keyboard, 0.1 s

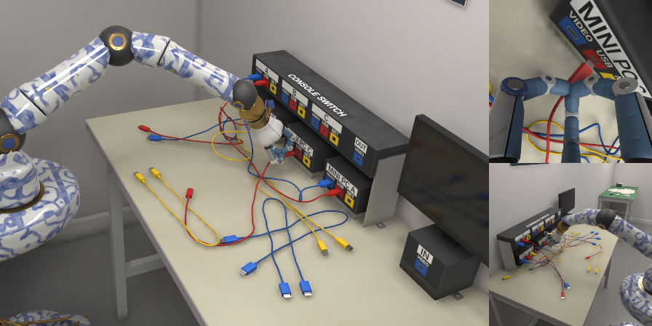R 167 861 1410, 50 83 25, 67 -19 -72, 0, tips 0 -8 133, 6 3 130, -7 6 134. Base. Camera 909, 4 53 84, 100 -7 0

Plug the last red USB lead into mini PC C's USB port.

> d3 x1
